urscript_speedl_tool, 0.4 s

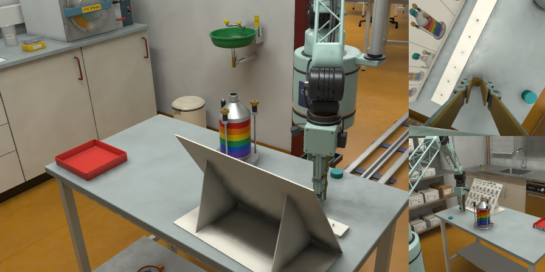R 286 725 1056, 0 100 0, 40 0 92, 26. Base. Camera 756, -3 44 90, 100 6 0

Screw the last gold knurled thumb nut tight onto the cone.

speedl(in_tool([0.033, 0.018, -0.124, -0.01, 0.00, -0.22]), a=5)
rq_move(232)
set_base([0.000, 0.000, 0.000])
